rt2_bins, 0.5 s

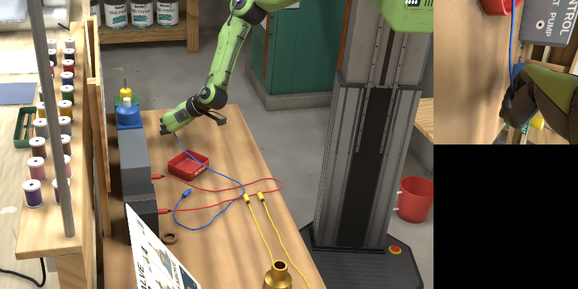R 13 -676 35, -72 -38 -58, 61 -75 -25, 0, tips 18 40 106, 19 53 108, 7 44 66, -10 42 59. Base. Camera 1554 -469 949, -84 -3 -53, -5 100 2

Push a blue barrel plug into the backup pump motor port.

0 124 134 120 108 102 74 255 129 136 122 130 120 122 128 128 126 128 129 126 128 128 128
